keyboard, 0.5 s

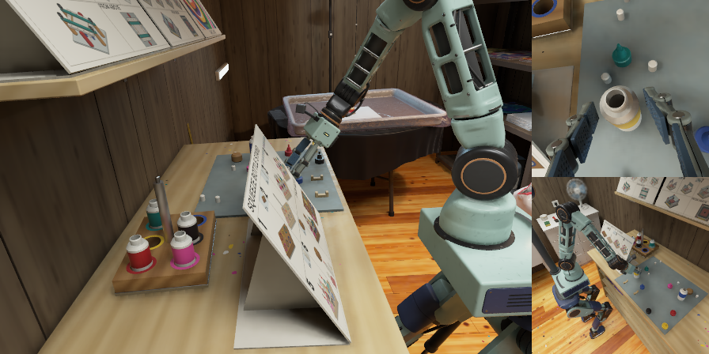R 38 405 944, -63 77 -10, -16 0 99, 60. Base. Camera 1342, -3 40 92, 100 7 0

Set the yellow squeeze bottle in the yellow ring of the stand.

> q1 x20
